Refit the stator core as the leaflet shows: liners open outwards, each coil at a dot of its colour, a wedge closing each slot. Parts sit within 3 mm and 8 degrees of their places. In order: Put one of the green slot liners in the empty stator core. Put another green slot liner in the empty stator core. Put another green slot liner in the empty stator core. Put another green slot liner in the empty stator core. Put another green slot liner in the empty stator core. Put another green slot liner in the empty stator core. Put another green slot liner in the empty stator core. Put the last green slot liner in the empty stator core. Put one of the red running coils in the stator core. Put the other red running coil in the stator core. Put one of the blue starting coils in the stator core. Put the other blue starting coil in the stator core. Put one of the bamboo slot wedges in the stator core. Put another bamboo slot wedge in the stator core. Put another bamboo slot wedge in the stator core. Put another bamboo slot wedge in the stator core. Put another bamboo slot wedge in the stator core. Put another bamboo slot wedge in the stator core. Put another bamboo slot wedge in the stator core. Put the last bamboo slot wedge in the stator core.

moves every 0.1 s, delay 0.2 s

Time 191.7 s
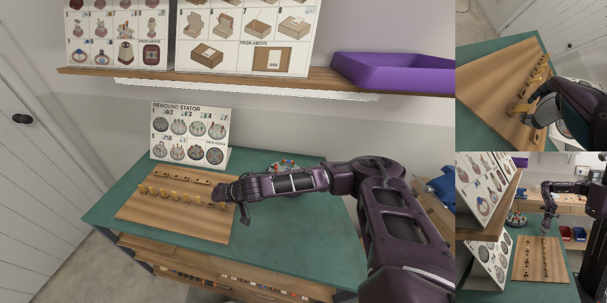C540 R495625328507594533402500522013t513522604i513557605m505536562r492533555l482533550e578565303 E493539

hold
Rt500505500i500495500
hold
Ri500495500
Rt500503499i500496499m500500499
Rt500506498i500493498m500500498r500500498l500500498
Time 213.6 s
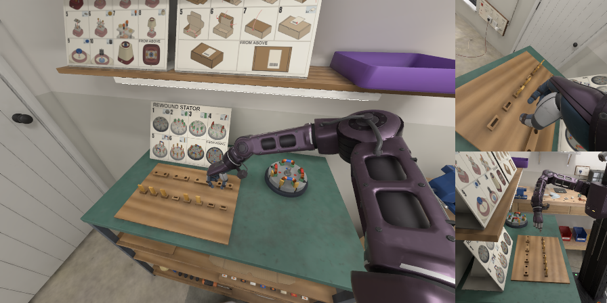C540 R487613336499600491401501516013t513521604i513557605m505537562r492533556l482533550e565542308 E493539

R469505495496503501500
R483503497498502501500
R493501498
hold
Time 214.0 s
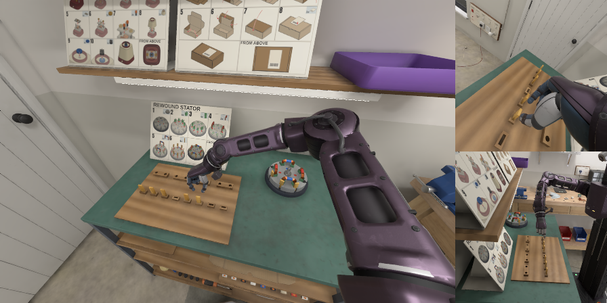C540 R472615334497598483402501521013t513521604i513557605m505537562r492533556l482533550e551543312 E493539

hold
hold
R499509499
R499518499500501500500
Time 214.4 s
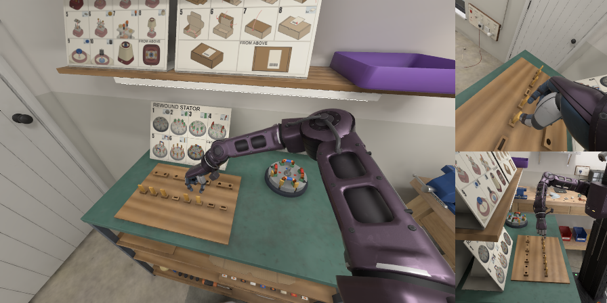C540 R471615334496598483402500522013t513521604i513557605m505537562r492533556l482533550e550543313 E493539

R499521498
R499518499
R500514499
R500511499
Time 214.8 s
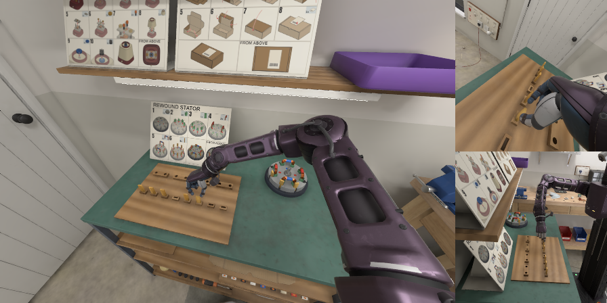C540 R471621333496598483403500523013t513521604i513557605m505537562r492533556l482533550e549547313 E493539

hold
R499502499
hold
hold
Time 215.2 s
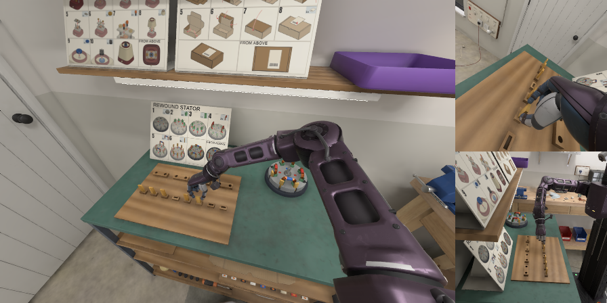C540 R471625334496598483403500523013t513521604i513557605m505537562r492533556l482533550e548550314 E493539

hold
Rt500504500i500495500
hold
Rt500504500i500495500
Rt499500500
Rt500505499i501493498m500500499r500501498l500500499
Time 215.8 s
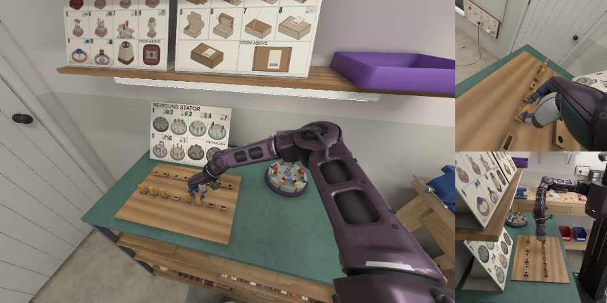C540 R471625334496598483403500523008t513524604i513553606m505537562r492533556l482533550e548550314 E493539

Rm500500497r500500497l500500498
R499496499t501507498l501500498
R499489499m500500497r500500498l501500498
R499481499m500500497r500500498l501500498
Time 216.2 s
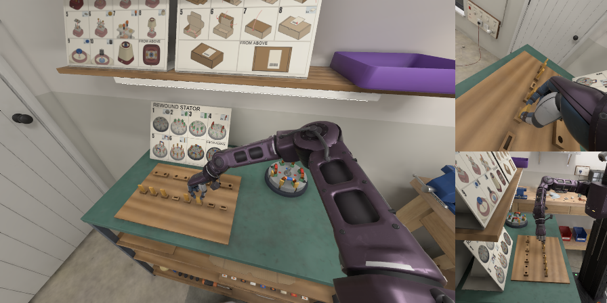C540 R471625334496598483403500523006t513525604i514550605m505537560r492534554l482533549e548550314 E493539

R499473498r500500498l500500498e502479497
R499468498m500500498r500501498
R499465498
R499472499
